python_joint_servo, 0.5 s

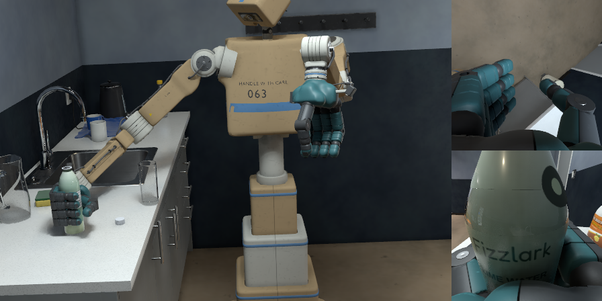R joints 7 50 46 -12 44 148, 595 -666 94, 99 12 -1, 12 -99 0, 11, tips 0 -65 180, 43 -28 143, 14 -28 143, -14 -28 143, -43 -28 143. L joints 77 7 53 15 -103 166, 761 76 320, 36 -8 -93, 78 -53 34, 49, tips 0 39 180, 43 -35 184, 14 -35 184, -14 -35 184, -43 -35 184. Torso joints 627. Camera 2326 -108 772, -96 -3 -28, -2 100 -5
right.servo_j([0.122, 0.869, 0.796, -0.201, 0.774, 2.587])
right.gripper.move(0.011)
right.move_thumb(0.000, -0.065, 0.180)
right.move_index(0.043, -0.028, 0.143)
right.move_middle(0.014, -0.028, 0.143)
right.move_ring(-0.014, -0.028, 0.143)
right.move_little(-0.043, -0.028, 0.143)
left.servo_j([1.339, 0.126, 0.918, 0.264, -1.805, 2.906])
left.gripper.move(0.049)
left.move_thumb(0.000, 0.039, 0.180)
left.move_index(0.043, -0.035, 0.184)
left.move_middle(0.014, -0.035, 0.184)
left.move_ring(-0.014, -0.035, 0.184)
left.move_little(-0.043, -0.035, 0.184)
torso.move(0.627)

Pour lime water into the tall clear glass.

right.servo_j([0.095, 0.888, 0.855, -0.192, 0.736, 2.605])
right.gripper.move(0.000)
right.move_thumb(0.000, -0.063, 0.180)
right.move_index(0.043, -0.034, 0.134)
right.move_middle(0.014, -0.034, 0.134)
right.move_ring(-0.014, -0.034, 0.134)
right.move_little(-0.043, -0.034, 0.134)
left.servo_j([1.338, 0.127, 0.921, 0.264, -1.806, 2.906])
left.gripper.move(0.048)
left.move_ring(-0.014, -0.036, 0.184)
